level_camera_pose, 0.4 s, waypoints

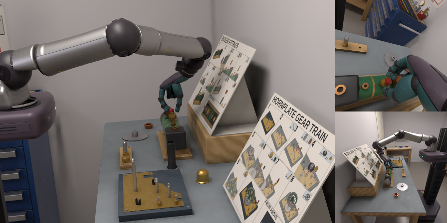R -11 443 1596, 1 100 1, -87 1 49, 24, tips 15 28 125, 24 66 125, 7 66 125, -10 40 66, -21 39 59. Base. Camera 584, -2 27 96, 100 6 0
R497611649501600501413501549024t500500500i500500500m500500500r500500500l500500500 B500500500

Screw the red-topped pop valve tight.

R497611650500600500412500453018t500504500i500497500m500497500
